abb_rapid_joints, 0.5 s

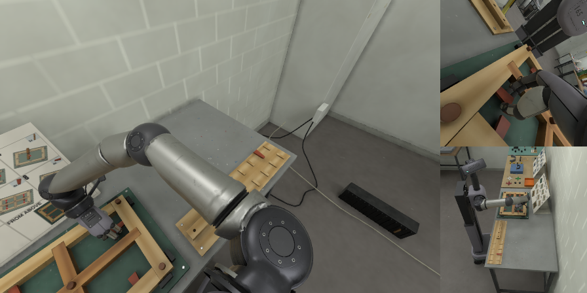R joints 101 11 51 67 -35 -88 -138, 454 -23 21, 0 1 -100, -100 7 0, 16, tips 13 23 104, 20 51 105, 5 53 106, -9 36 47. Torso joints 775. Base. Head -56 48. Camera 95 -66 588, 37 -55 -74, -83 -56 0
MoveAbsJ [100.7,10.6,50.9,66.6,-35.3,-88.1,-138.2], vmax, fine, tool0;
g_MoveTo 16.2;
Set_thumb [12.6,23.2,103.9];
Set_index [19.9,51.2,105.1];
Set_middle [5.4,52.8,105.7];
Set_ring [-8.6,36.3,47.1];
Set_torso [774.8];
Set_base [0.0,0.0,0.0];
Set_head [-56.2,48.1];

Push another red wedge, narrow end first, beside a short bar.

MoveAbsJ [101.4,12.5,49.7,67.8,-34.6,-87.1,-135.1], vmax, fine, tool0;
g_MoveTo 1.8;
Set_thumb [12.6,31.2,101.9];
Set_index [19.9,47.2,104.1];
Set_middle [5.4,47.8,103.7];
Set_ring [-8.6,36.4,47.1];
Set_base [0.0,0.1,0.0];
